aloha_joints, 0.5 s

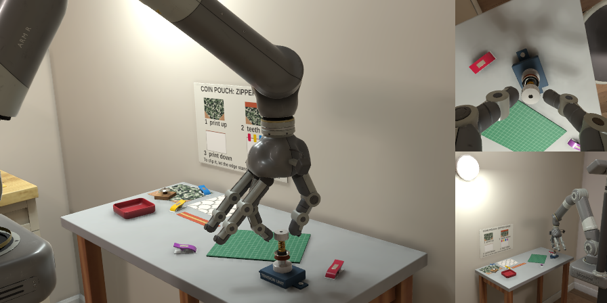R joints 18 24 -6 106 -12 59 162, 538 -203 104, 0 1 -100, -91 41 0, 32, tips 0 -29 176, 30 125 157, 0 27 178, -30 125 157. Torso joints 701. Base. Camera -153 -856 476, 64 73 -23, 74 -67 -6
[0.314, 0.421, -0.109, 1.850, -0.212, 1.025, 2.831, 0.21, 0.000, -0.029, 0.176, 0.030, 0.125, 0.157, 0.000, 0.027, 0.178, -0.030, 0.125, 0.157, 0.701, 0.000, 0.000, 0.000]

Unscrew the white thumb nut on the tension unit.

[0.312, 0.420, -0.108, 1.854, -0.217, 1.018, 2.829, 0.14, 0.000, -0.024, 0.176, 0.030, 0.124, 0.157, 0.000, 0.022, 0.178, -0.030, 0.125, 0.157, 0.701, 0.000, 0.000, 0.000]
